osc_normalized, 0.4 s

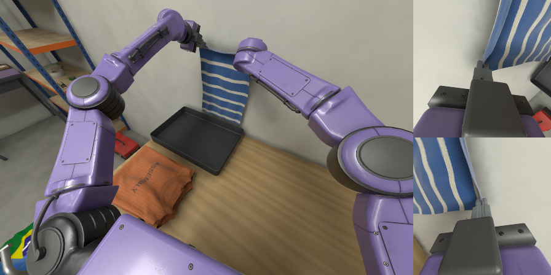R 756 97 1283, 97 10 -24, 24 -4 97, 2. L 801 327 1284, 88 -15 -45, -45 8 -89, 2. Base. Head 22 48. Camera 123 30 1468, 62 25 -74, 38 -93 0

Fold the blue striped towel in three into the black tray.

[0.002, 0.003, -0.204, 0.000, 0.000, 0.000, 0.90, -0.003, -0.001, -0.207, 0.000, 0.000, 0.000, 0.93, 0.000, 0.000, 0.000, 0.000, 0.000]
